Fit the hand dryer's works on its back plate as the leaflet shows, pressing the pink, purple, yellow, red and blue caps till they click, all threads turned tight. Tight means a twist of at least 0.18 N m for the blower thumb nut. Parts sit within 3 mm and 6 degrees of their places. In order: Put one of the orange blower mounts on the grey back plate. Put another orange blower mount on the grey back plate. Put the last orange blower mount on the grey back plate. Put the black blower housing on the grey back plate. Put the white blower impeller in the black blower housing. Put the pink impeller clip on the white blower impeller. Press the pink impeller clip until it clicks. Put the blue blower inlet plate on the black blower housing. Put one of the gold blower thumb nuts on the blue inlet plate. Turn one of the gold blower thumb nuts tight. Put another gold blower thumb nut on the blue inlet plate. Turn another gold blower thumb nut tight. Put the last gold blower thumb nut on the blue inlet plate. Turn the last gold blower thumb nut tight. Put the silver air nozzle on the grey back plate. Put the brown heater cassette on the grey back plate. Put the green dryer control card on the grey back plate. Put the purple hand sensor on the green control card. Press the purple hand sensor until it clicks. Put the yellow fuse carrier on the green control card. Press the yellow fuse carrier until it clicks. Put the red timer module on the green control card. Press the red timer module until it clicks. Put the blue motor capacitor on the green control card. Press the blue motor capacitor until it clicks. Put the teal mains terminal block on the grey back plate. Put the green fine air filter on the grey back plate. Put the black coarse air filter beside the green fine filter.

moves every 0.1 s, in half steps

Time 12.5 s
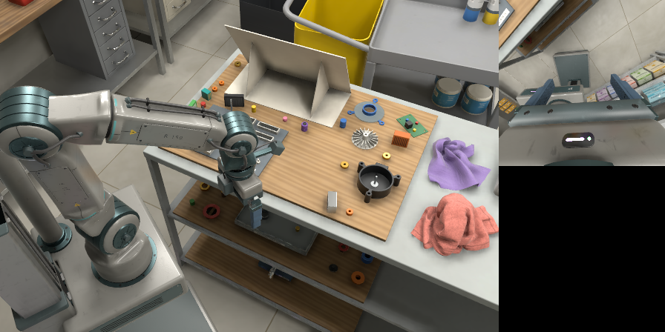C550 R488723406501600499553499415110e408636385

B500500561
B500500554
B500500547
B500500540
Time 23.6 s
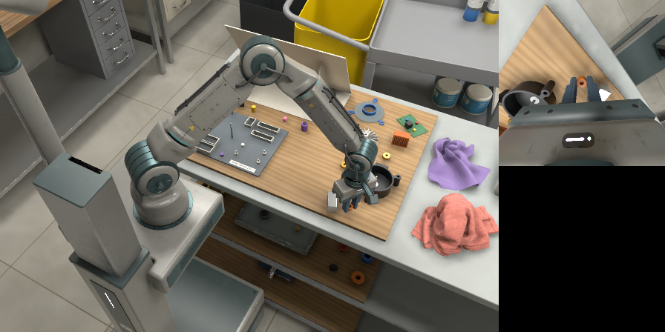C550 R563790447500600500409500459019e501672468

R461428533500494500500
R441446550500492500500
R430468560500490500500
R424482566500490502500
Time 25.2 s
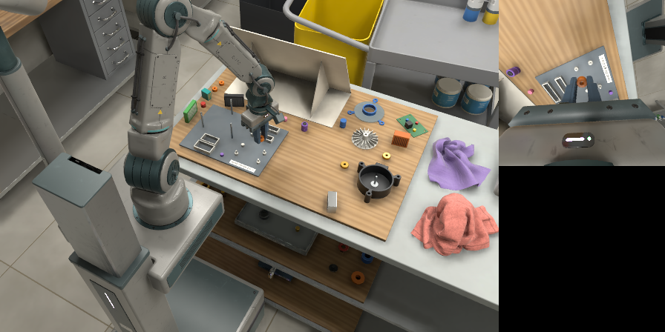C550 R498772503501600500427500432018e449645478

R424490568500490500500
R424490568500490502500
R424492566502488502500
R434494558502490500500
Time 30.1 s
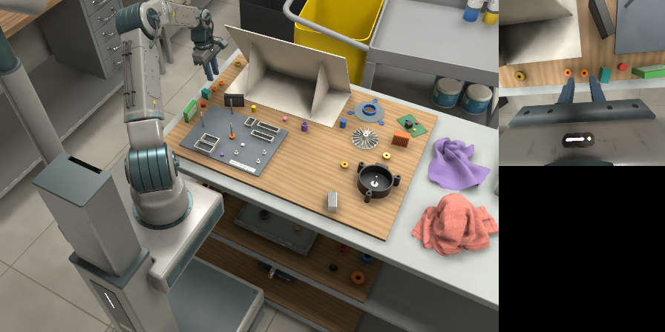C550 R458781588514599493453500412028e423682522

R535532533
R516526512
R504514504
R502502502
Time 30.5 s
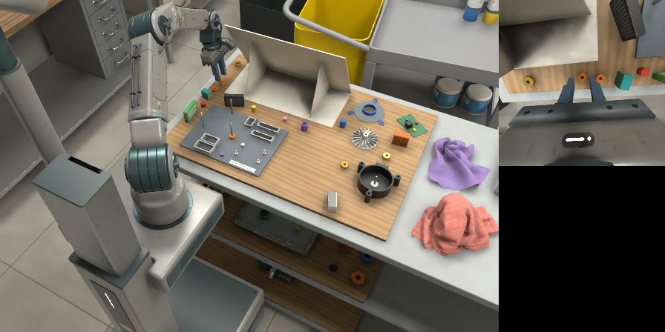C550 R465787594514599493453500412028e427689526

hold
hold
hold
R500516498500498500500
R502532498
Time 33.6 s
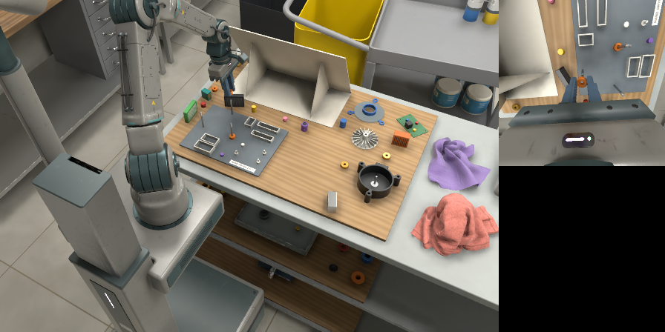C550 R476770552514599492454500411019e428656500

R506530494
R500518500
hold
hold
hold
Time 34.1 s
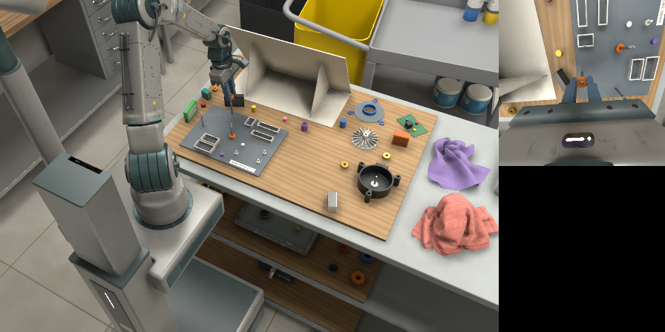C550 R476773551514599492454500411019e428658502

R500506500
R500514500
R500518500
R500522500
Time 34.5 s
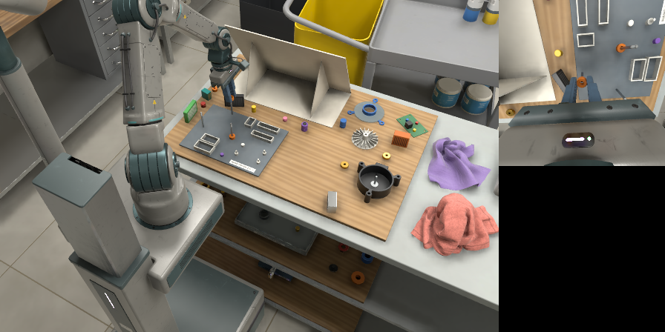C550 R476776552514599492454500411019e429659503

R500532500
R500540500
R500544500502500500500
R500544500
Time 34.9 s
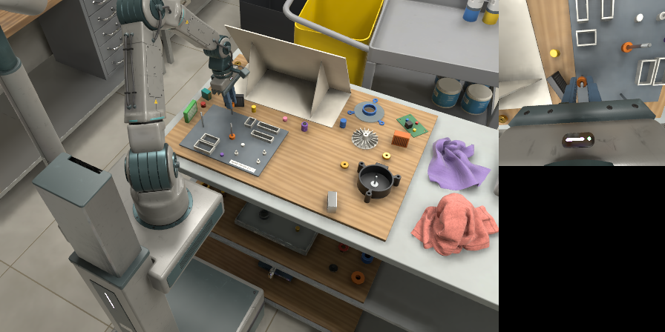C550 R476784552514599493454500411019e430663507

R500540500
R502534500
R500526500
R500518500
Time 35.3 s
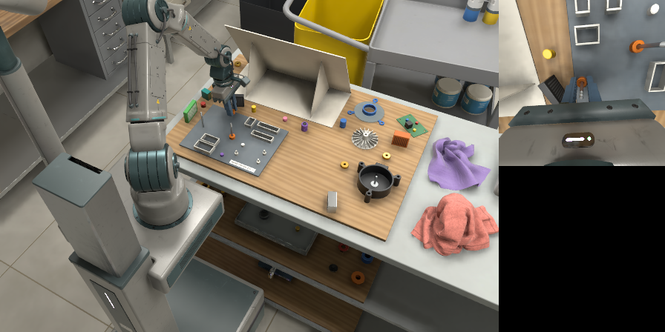C550 R476792552513599493454500411019e431667511

hold
hold
R500502500500500500510
hold
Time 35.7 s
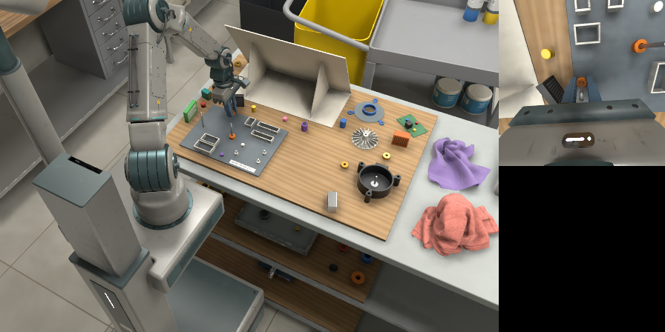C550 R476793552513599493454500411024e431667512

hold
hold
R500494500
R500476500
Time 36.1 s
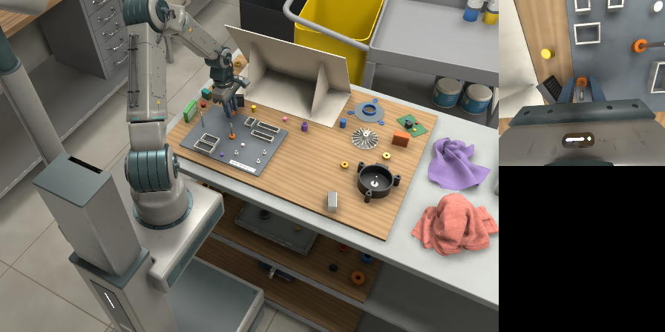C550 R475792552513599493454500411029e431667512

R500454500
R500428498
R498416504500498500500
R487432528500484500500
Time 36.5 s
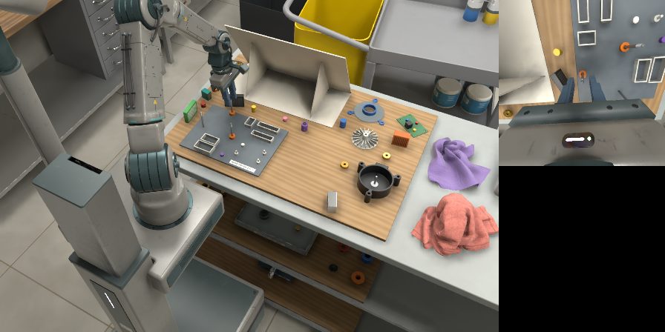C550 R475776553514599494456501410029e429660504

R474462555498470500500
R464494575498458500500
R460514585500452500500
R459522589500452500500
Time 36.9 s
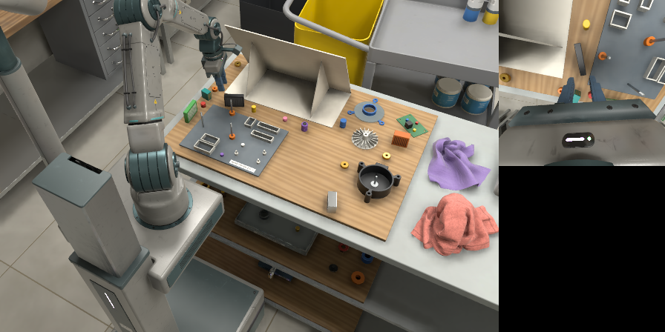C550 R468775567515599497482500402029e427662507

R459524589500452500507
R460530581500454500500
R466538569502462500500
R481542543502478502500
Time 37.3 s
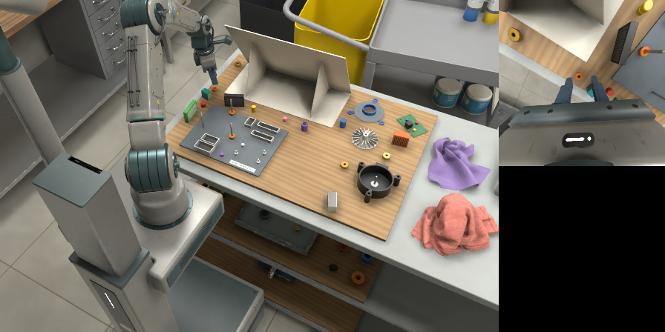C550 R459783586515599502517500401036e427672515

R494540514
R500524500502498500500
hold
R498500500500500500500
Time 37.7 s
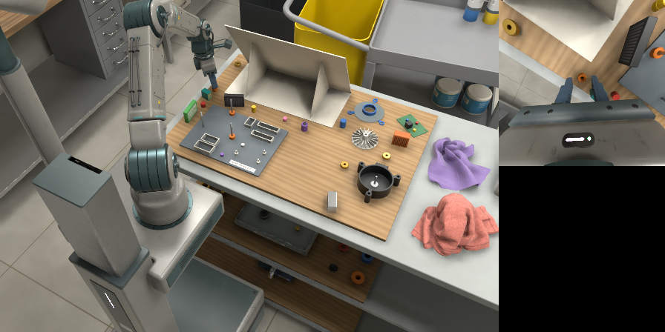C550 R459787586515599503519500402036e428676518

hold
hold
R502516500
R502532498
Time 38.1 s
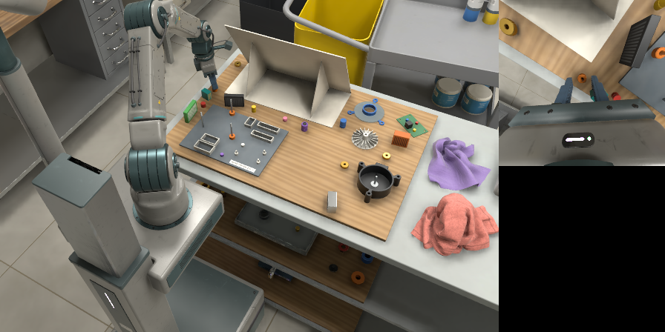C550 R459790586515599503519500402036e428677519

R502536500
R500530500
R500516500
hold
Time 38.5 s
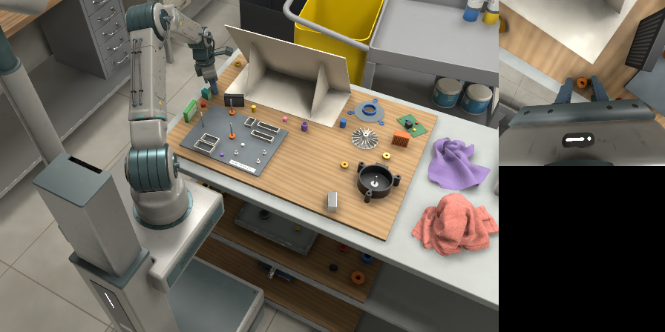C550 R459795586515599503519500402036e428680521

hold
R502500500500500500474
hold
hold
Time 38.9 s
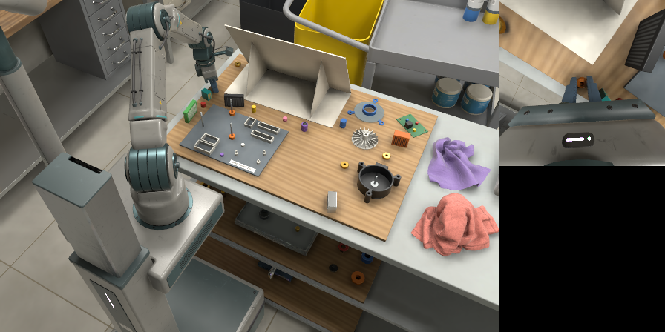C550 R459795586515599503519500402018e428680521

hold
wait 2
R500474496
R498446490
R495426470500504500500
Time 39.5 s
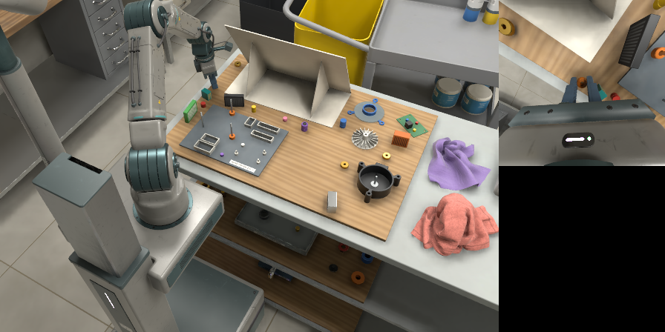C550 R459787585515599503518500402018e428676518

R490424448500508500500
R488438424500510500500
R487458406498512500500
R485472398498514500500
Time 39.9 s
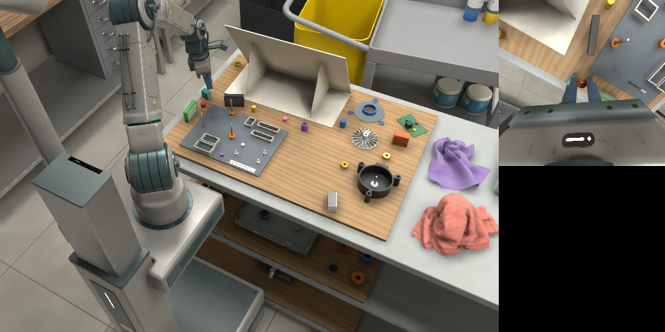C550 R456775568515599502511500401018e425661505

R483478396498514500500
R483480394498514500500
R485482396498514500500
R485484406500512500500
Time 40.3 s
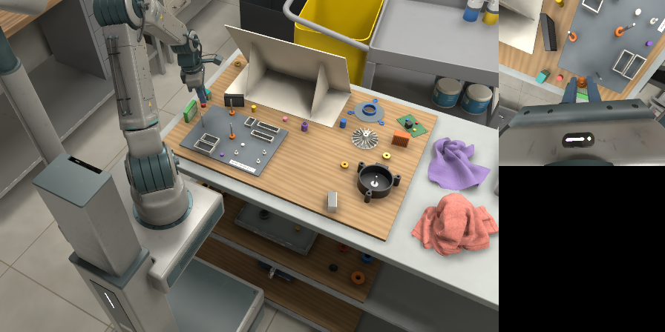C550 R453771545515599500500500400018e422650490

R488490424500510500500
R493508454498506500500
R498522484
R502518498
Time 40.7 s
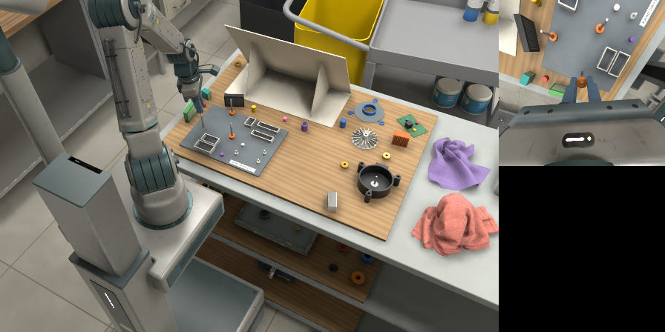C550 R451772537515599499497500400018e421646485

R502506500
hold
hold
R498508502
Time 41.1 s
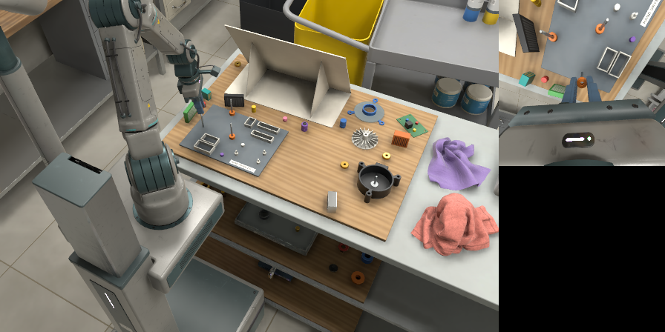C550 R452773537515599499497500400018e421647485

R498514502
R500518502
R500520500
R500532500
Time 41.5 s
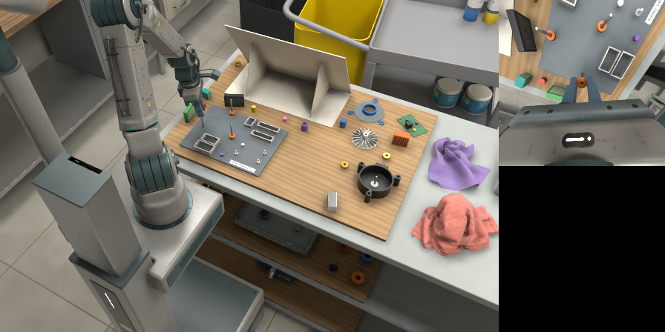C550 R451777537515599499497500400018e421649488

R502540500
R502544500
R500544500
R500540500
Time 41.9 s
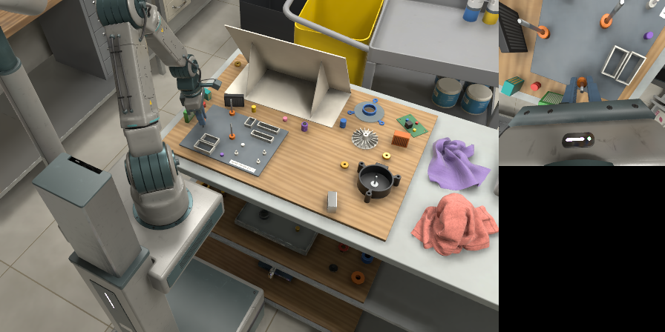C550 R451787537515599499497500400018e421653496

R500534500
R500526500
R500518500
R500508500
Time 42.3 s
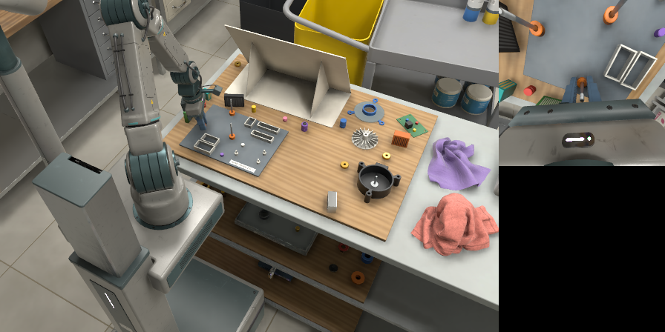C550 R451792537515599499497500400018e422657500

hold
hold
R500502500500500498510
hold
hold
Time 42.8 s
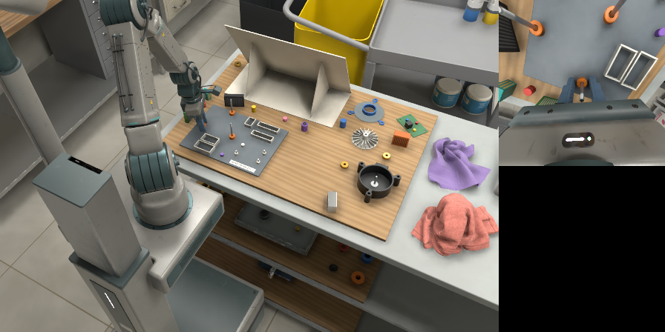C550 R451793537516599499497500400028e421657501

hold
R502486500
R500460500
R498432498
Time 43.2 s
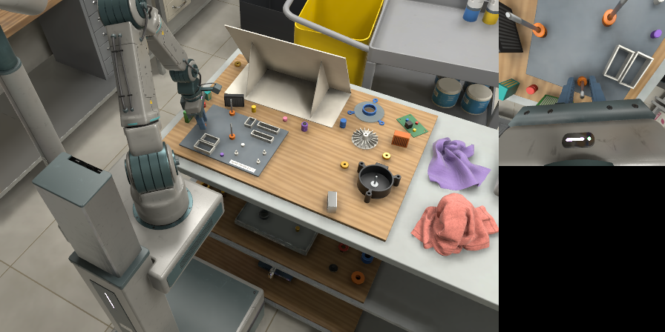C550 R451789537516599499497500400028e421655498

R500408498
R516408492500502502500
R543422479
R569450466498504502500
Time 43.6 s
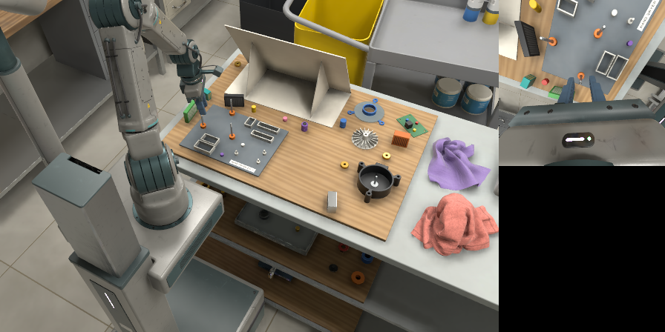C550 R456770535515599500496500400028e423645483

R585482457500506504500
R595500453500506504500
R597504453
R597504453500504502497
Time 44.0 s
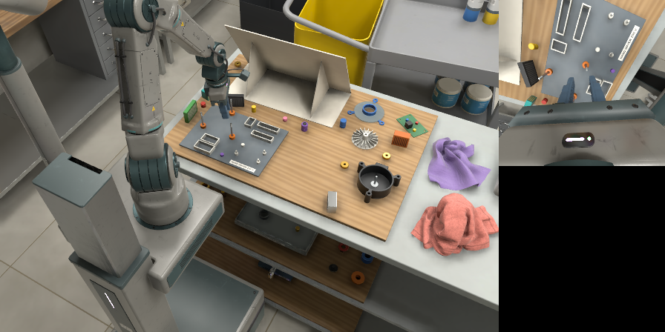C550 R476768525513599499493500400028e433643479

R597504453500506502500
R597502453500506502500
R595502451500504504500
R595504451500504504500
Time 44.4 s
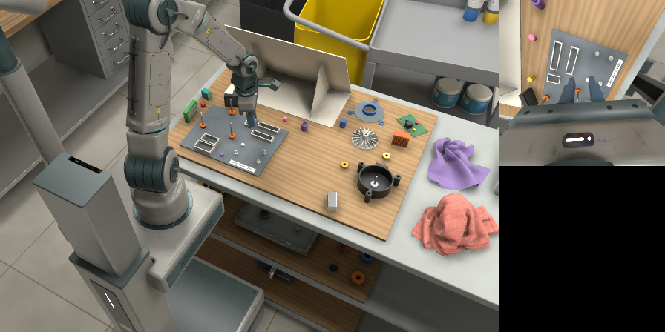C550 R497769515510600499489500401025e445644479

R597504453500504502500
R597504453500504502500
R597504453500506502500
R597504453500506502500
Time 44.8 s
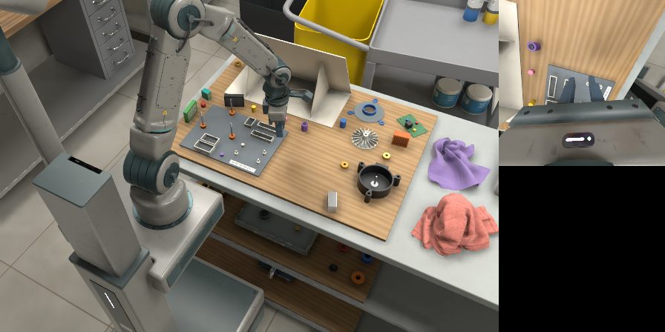C550 R518770505507600499485500401025e458648480

R595502453500504502500
R595502451502504502500
R597504451502506502500
R597504453500506502500
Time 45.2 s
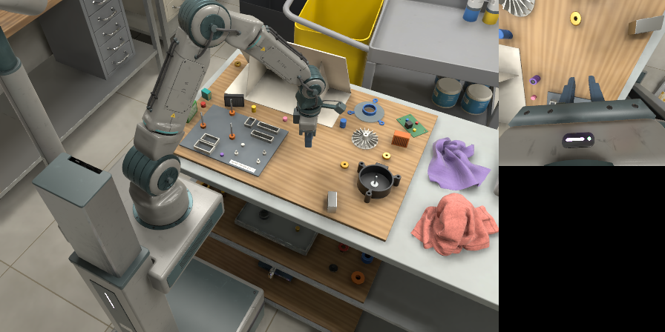C550 R539770494505600499481500402025e472653479

R597504455500504502500
R597504453500504502500
R597502451500504504500
R597502453502504502500
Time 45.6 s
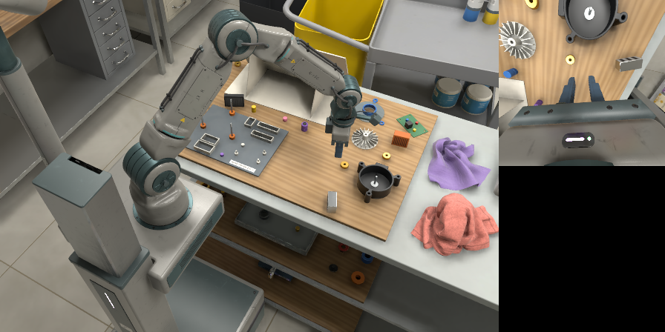C550 R561771484502600499478500402025e487662477

R597504453502506502500
R593508453
R591516457500504502500
R569528468
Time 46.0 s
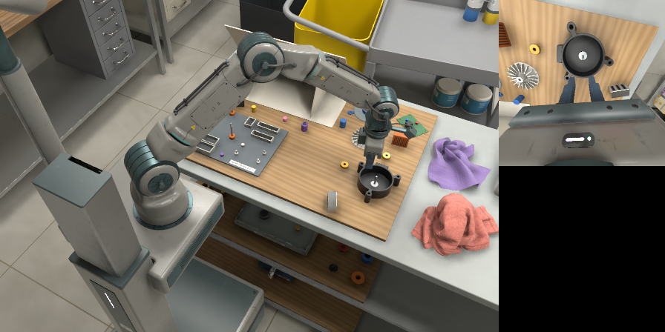C550 R581773474500600500475500403025e502675472

R534540483500502500500
R508534496
R500516500
R500504500
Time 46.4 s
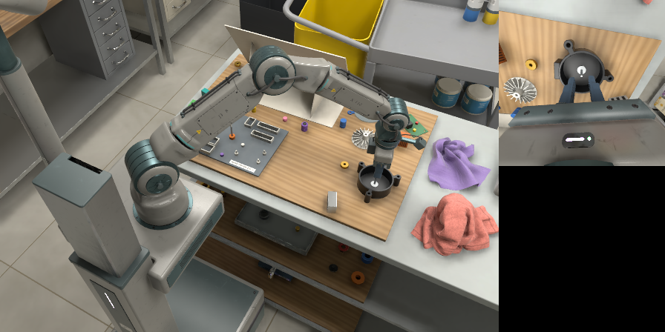C550 R586780472500600500474500403025e507681471

hold
hold
hold
R500478500500492500500
R500460500500480500500
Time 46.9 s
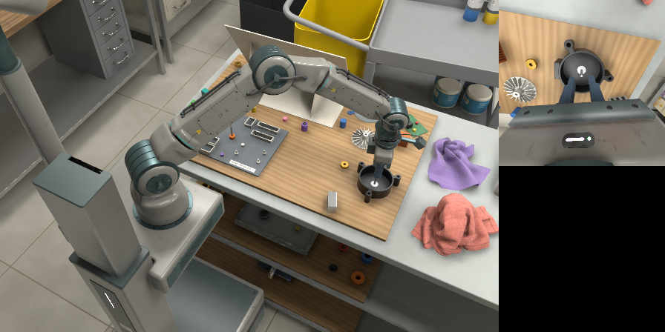C550 R586778472500600500476500403025e507680470

R500460500500460500500
R500474500500438500500
R500488500500428500500
R500500500500426500500
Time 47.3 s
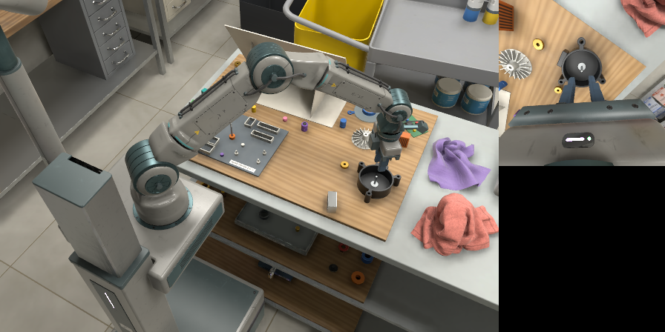C550 R586772472500600500518500402025e506676467

R500514500500430500500
R500524500500436500500
R500534500500460500500
R500536500
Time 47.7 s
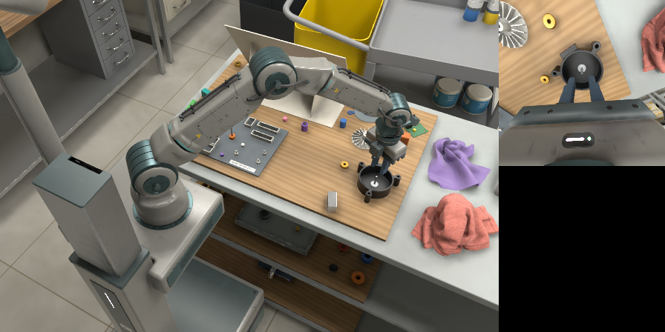C550 R586776472500600500558500419025e508678463

R500524500500498500500
hold
hold
hold
hold
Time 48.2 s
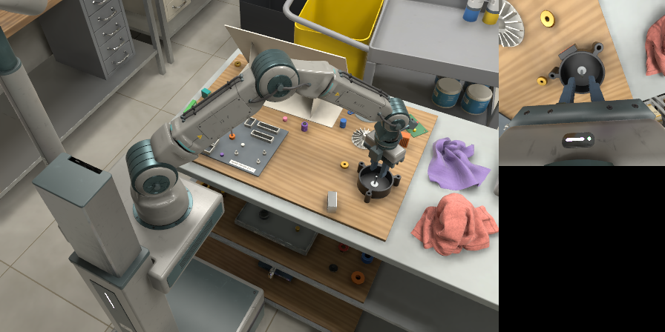C550 R586779472500600500559500419025e509679463

R498478500500508500500e492492508
R498460500500520500500
R500460500500542500500
R500474500500564502500
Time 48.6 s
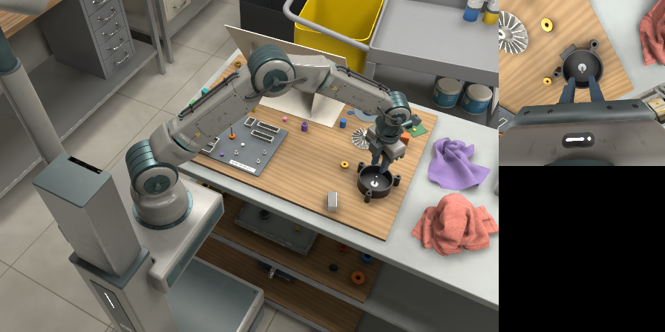C550 R586773472500600500544500410025e506677465

R502488500500574500500
R500500500500574500500
R500514500500572500500
R500526500500564500500
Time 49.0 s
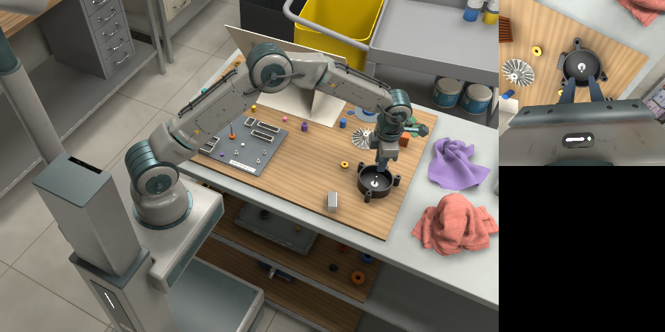C550 R586773472500600500490500400025e506678469

R500534500500540500500
R500534500500514500500
R500524500
hold
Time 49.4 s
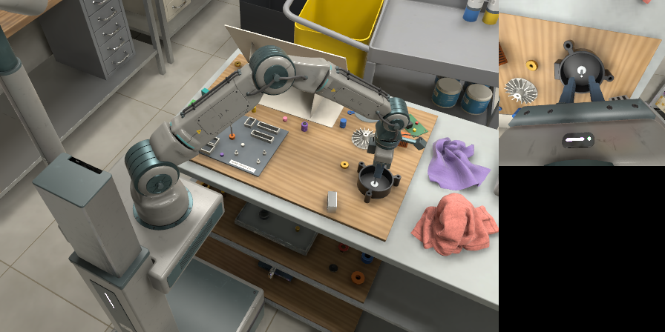C550 R586780472500600500473500404025e507681471

hold
hold
R500516500
R500532500
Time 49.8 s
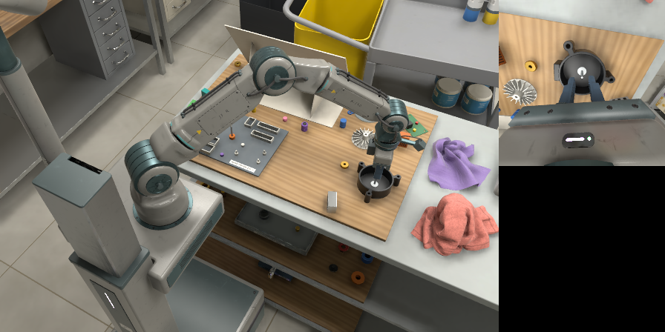C550 R586782472500600500473500404025e508682471

R500540500
R500536500
R498532500
R498530500
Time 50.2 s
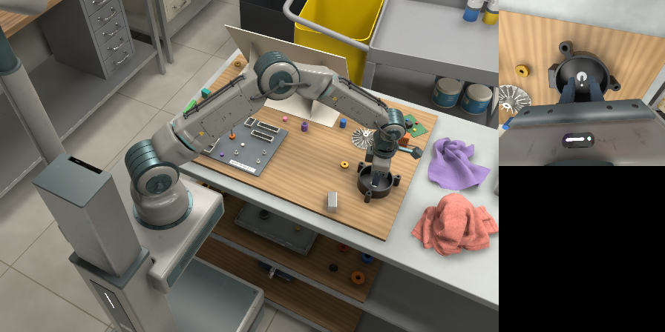C550 R586790472500600500473500404025e510686471

R500520500
hold
hold
R500498500500500500475
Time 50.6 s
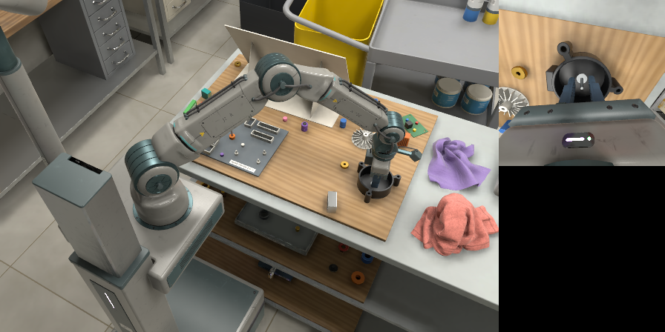C550 R586791472500600500473500404025e510687472

hold
hold
hold
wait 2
R496474502500498500500
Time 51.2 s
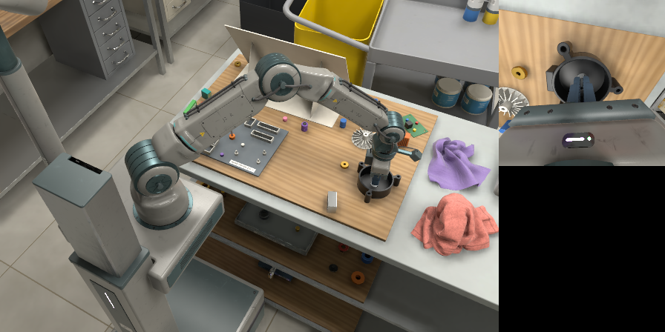C550 R586791472499600500473500404006e510687472

R486450506500490500500
R459444521500470500500
R431454538500450500500
R417468546500438500500
